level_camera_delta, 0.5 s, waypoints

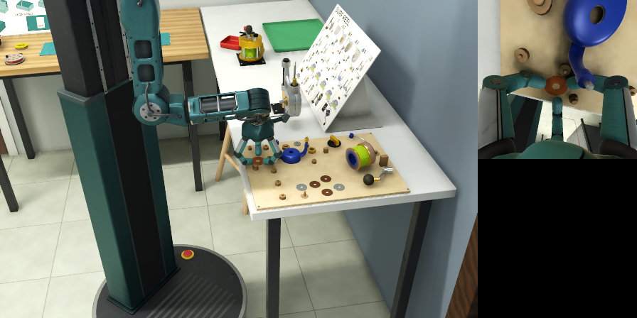R 30 874 1231, 0 100 0, -4 0 -100, 37, tips 0 -29 136, 22 13 137, -23 13 136. Base. Camera 883, -2 57 82, 100 3 0

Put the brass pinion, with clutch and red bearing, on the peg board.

R643385502494521476506t500499500i504502500m497501500 B500500500
